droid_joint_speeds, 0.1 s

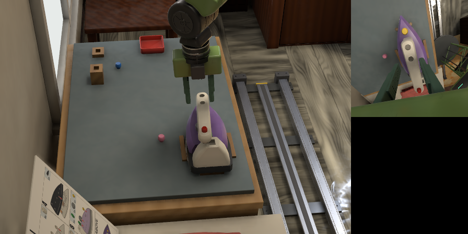R joints 0 24 124 -2 37 57, 642 -1 150, -9 -2 -100, -82 -57 8, 46. Torso joints 586. Base. Camera 70 962 1054, 42 -63 -65, -83 -55 0

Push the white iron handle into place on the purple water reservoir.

[0.01, 0.03, 0.03, -0.01, -0.06, 0.00, 0.56, 0.000, 0.000, 0.000, 0.00]
